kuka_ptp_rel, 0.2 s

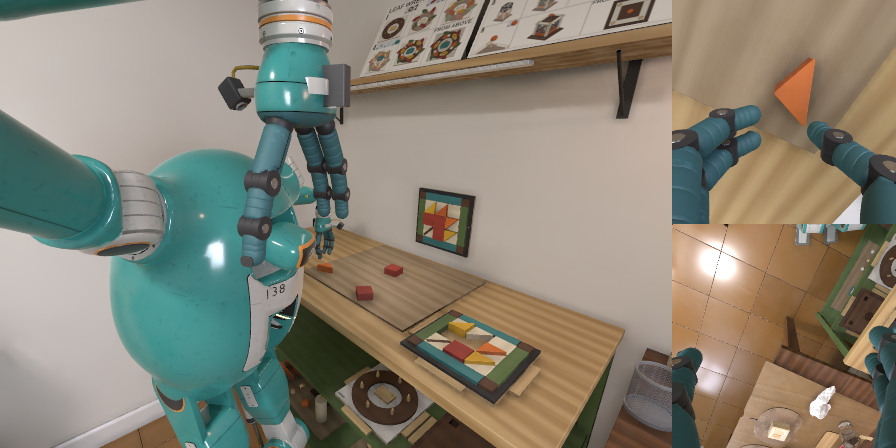R joints 121 84 -71 112 127 -109 -28, 327 -250 451, 0 0 -100, 0 100 0, 126, tips 0 -75 146, 12 74 147, -12 74 147. L joints -57 29 57 131 -111 95 -119, -25 533 77, 0 -1 -100, -5 -100 1, 36, tips 0 27 146, 12 -26 147, -12 -26 147. Torso joints 482. Base. Camera 472 -506 534, -38 88 -28, 92 39 0

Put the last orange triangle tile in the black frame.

R: PTP_REL {A1 -0.04, A2 -0.07, A3 -0.04, A4 -0.09, A5 -0.05, A6 0.01, A7 -0.05}
L: PTP_REL {A1 0.22, A2 0.31, A3 -0.28, A4 0.10, A5 0.09, A6 0.10, A7 0.20}
L: GRIP(36.1)
